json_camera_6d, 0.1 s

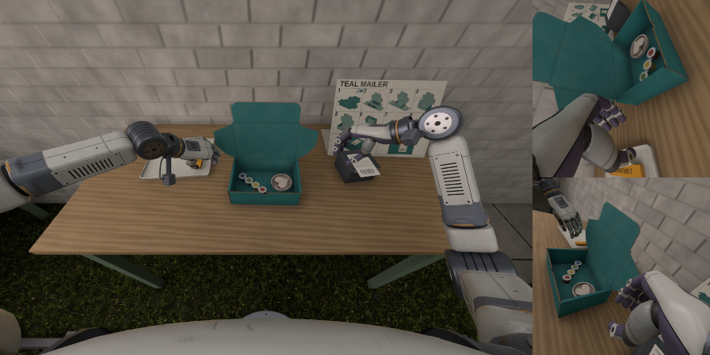R 231 -64 569, -33 61 72, -63 -71 32, 31, tips 15 24 124, 21 69 125, 4 70 125, -12 70 122, -27 72 110. L -212 -47 661, -15 30 94, -92 29 -24, 44, tips 15 -18 124, 21 -76 125, 4 -76 125, -12 -77 122, -27 -79 109. Base. Head 0 50. Camera 1366, 0 -64 -77
{"right": {"position": [0.231, -0.064, 0.569], "rotation": [-0.706, 0.347, -0.617, -0.629, -0.708, 0.321], "gripper": 0.031, "thumb": [0.015, 0.024, 0.124], "index": [0.021, 0.069, 0.125], "middle": [0.004, 0.070, 0.125], "ring": [-0.012, 0.070, 0.122], "little": [-0.027, 0.072, 0.110]}, "left": {"position": [-0.212, -0.047, 0.661], "rotation": [0.348, 0.908, -0.234, -0.925, 0.291, -0.244], "gripper": 0.044, "thumb": [0.015, -0.018, 0.124], "index": [0.021, -0.076, 0.125], "middle": [0.004, -0.076, 0.125], "ring": [-0.012, -0.077, 0.122], "little": [-0.027, -0.079, 0.109]}, "base": [0.000, 0.000, 0.000], "head": [0.001, 0.871]}

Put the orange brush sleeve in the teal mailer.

{"right": {"position": [0.231, -0.064, 0.569], "rotation": [-0.706, 0.347, -0.617, -0.629, -0.708, 0.321], "gripper": 0.031, "thumb": [0.015, 0.024, 0.124], "index": [0.021, 0.069, 0.125], "middle": [0.004, 0.070, 0.125], "ring": [-0.012, 0.070, 0.122], "little": [-0.027, 0.072, 0.110]}, "left": {"position": [-0.243, -0.091, 0.700], "rotation": [0.228, 0.940, -0.256, -0.968, 0.191, -0.161], "gripper": 0.044, "thumb": [0.015, -0.018, 0.124], "index": [0.021, -0.076, 0.125], "middle": [0.004, -0.077, 0.125], "ring": [-0.012, -0.077, 0.122], "little": [-0.027, -0.079, 0.109]}, "base": [0.000, 0.000, 0.000], "head": [0.001, 0.871]}
